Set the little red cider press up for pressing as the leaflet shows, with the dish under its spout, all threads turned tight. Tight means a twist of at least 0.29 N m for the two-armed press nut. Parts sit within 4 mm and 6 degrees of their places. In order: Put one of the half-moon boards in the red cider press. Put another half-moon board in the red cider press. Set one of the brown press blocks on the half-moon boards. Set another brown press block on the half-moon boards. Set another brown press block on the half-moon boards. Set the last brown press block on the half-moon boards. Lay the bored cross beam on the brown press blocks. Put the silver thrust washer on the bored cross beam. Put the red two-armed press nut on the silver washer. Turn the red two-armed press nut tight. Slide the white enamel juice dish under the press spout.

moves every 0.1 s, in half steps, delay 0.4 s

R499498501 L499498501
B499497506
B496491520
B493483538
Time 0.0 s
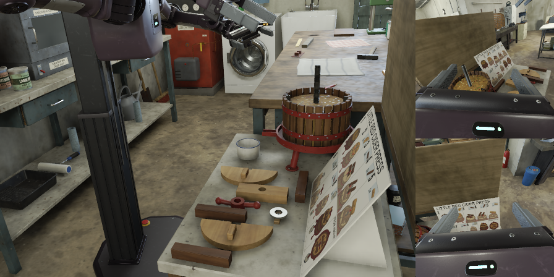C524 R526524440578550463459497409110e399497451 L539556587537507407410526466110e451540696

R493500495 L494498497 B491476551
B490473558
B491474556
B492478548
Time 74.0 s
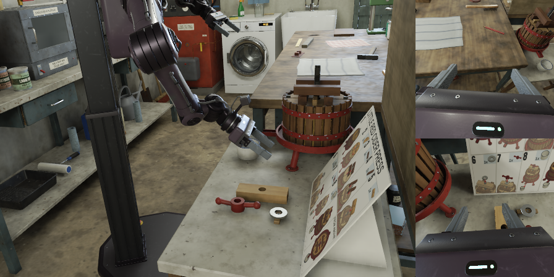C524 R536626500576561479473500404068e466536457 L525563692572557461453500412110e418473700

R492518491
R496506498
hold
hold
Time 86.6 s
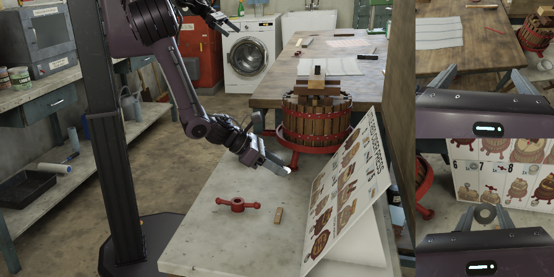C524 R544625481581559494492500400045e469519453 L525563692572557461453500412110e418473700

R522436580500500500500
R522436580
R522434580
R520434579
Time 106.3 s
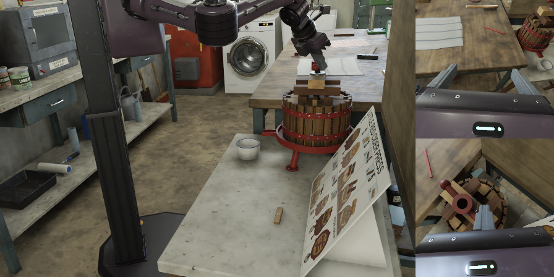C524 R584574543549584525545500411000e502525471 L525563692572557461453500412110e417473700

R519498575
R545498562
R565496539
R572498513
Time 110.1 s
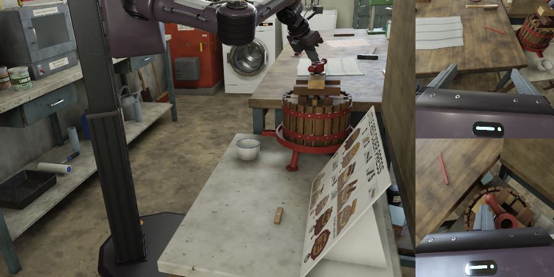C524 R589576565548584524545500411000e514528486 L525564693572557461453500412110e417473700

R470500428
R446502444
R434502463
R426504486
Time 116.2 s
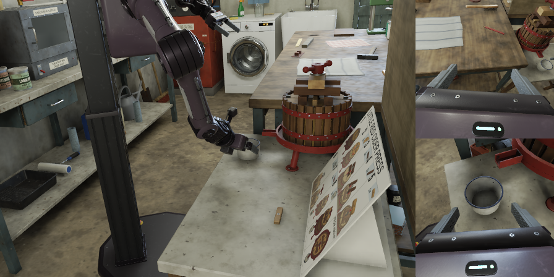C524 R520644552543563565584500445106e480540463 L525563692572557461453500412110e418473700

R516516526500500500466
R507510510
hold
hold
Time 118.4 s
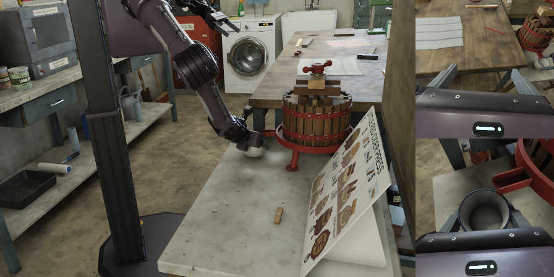C524 R534649568543563565584500445084e488550473 L525563692572557461453500412110e418473700

R503504500
R500500497500500500500
hold
hold
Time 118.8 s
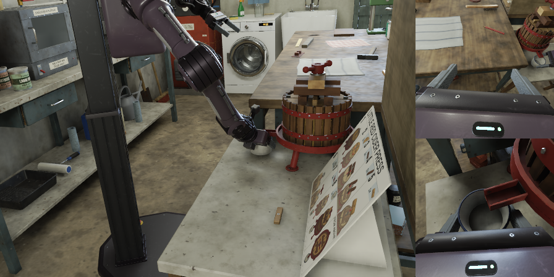C524 R540650571543563565584500445084e490552476 L525563693572557461453500412110e418473700

R499500499
hold
hold
R495484491
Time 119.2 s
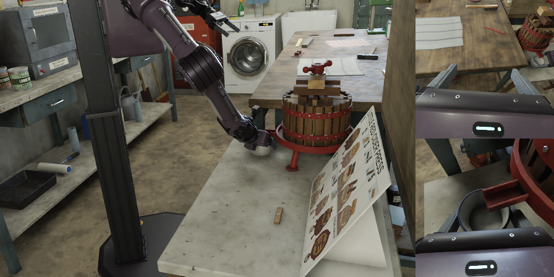C524 R541651571542563565584500446095e491553477 L525563693572557461453500412110e418473700

R491470484
R488460478
R484458477
R479460471
R474464462
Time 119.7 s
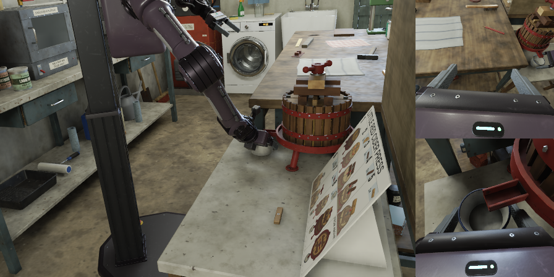C524 R540650570542563565584500446099e490552476 L525563693572557461453500412110e418473700

R468458453
R467450449
R474456459
R483470475
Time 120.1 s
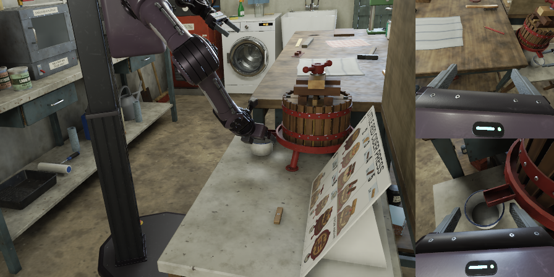C524 R537641565543563565584500445099e487544469 L525563692572557461453500412110e418473700

R492484488
hold
hold
hold
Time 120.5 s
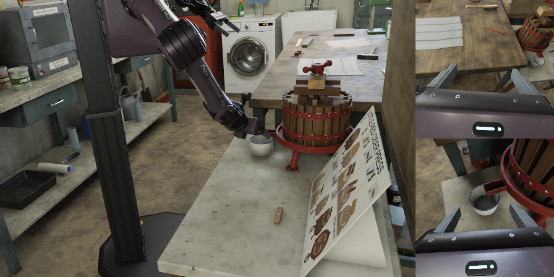C524 R531632555542563565584500445099e481534461 L525563692572557461453500412110e418473700

hold
hold
hold
hold
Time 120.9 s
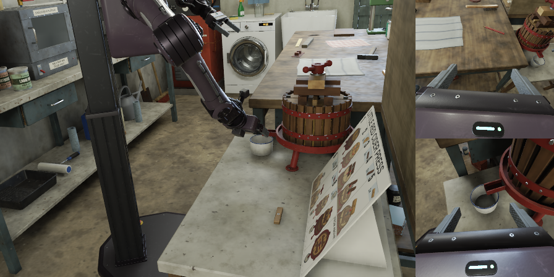C524 R530630554542563565584500445099e480532460 L525563692572557461453500412110e418473700

hold
hold
hold
hold
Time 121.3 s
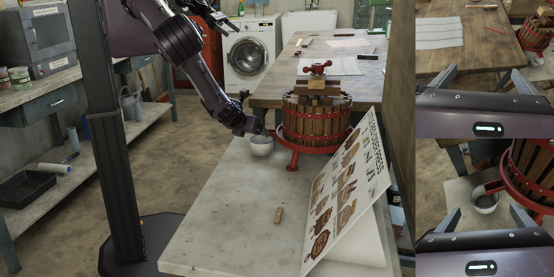C524 R530630554542563565584500445099e480532460 L525563692572557461453500412110e418473700

hold
hold
hold
hold
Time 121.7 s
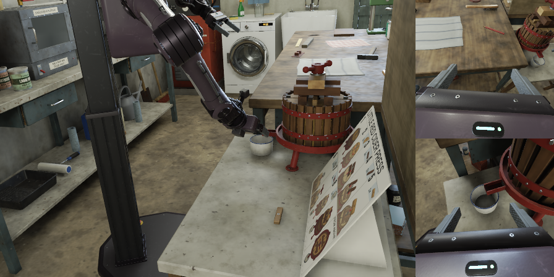C524 R530630554542563565584500445099e480532460 L525563692572557461453500412110e418473700

done
